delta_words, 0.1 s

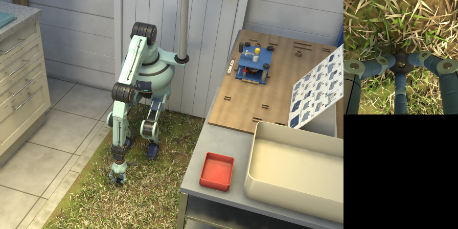R -191 1698 1610, 0 100 0, -29 0 -96, 25, tips 0 -18 146, 19 10 146, -20 12 146. Base. Camera 1755, 5 59 80, 100 -8 0

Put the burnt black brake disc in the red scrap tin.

R up 2 tipaway 0 close 15t500511495i484492492m516491492 B500500500
